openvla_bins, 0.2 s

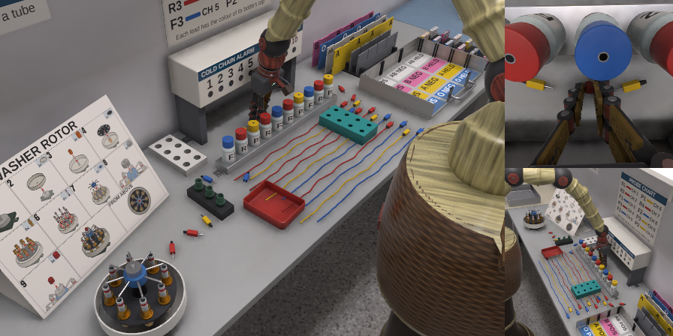R 20 -158 1479, -14 65 75, -67 49 -56, 14. Base. Camera 871, 0 -76 -65

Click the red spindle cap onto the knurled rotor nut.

128 125 125 128 128 128 15 128 128 128
